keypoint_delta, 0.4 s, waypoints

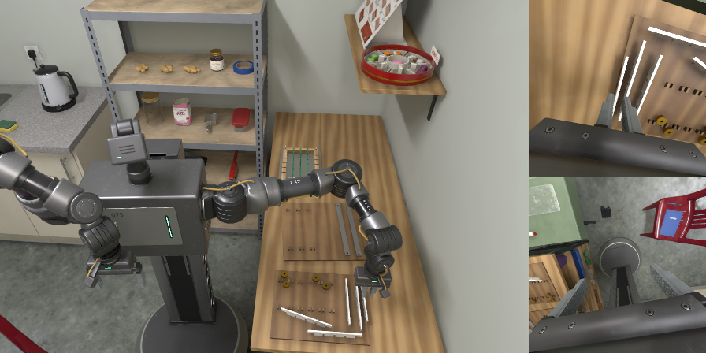R -408 936 619, 0 100 0, -100 0 -2, 110. L 344 1184 739, 0 100 0, -100 0 6, 15. Base. Camera 1268, -1 66 75, 100 1 0

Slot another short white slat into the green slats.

R500500500 L499506501499499500499500500 B500500500
